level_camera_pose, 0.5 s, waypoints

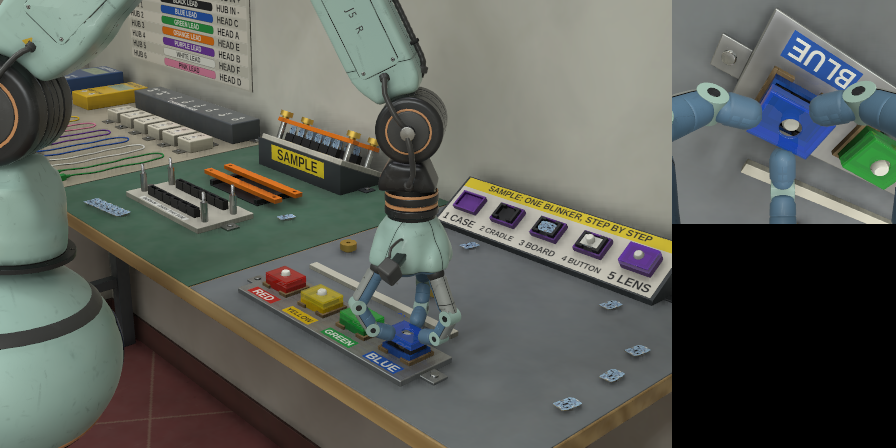R 87 495 918, 2 100 -4, -65 5 76, 35, tips 0 -24 132, 23 12 133, -23 12 133. Base. Camera 1327, 0 36 93, 100 0 0
R522624479502600496435505576035t500500500i500500500m500500500 B500500500

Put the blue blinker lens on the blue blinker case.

R522625479502600496435505576020t500502499i495499498m504498498
